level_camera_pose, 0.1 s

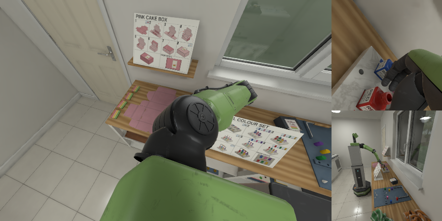R 369 770 503, 30 95 -5, 25 -3 97, 43, tips 15 18 124, 23 76 125, 6 76 126, -10 40 63. Base. Head -72 56. Camera 1604, 0 83 56, 100 0 0
R592692376530595495525497597043t500500500i500500500m500500500r500500500 B500500500 E500500

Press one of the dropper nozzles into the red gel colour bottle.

R592689375538592499527490596044t500500501r500500503
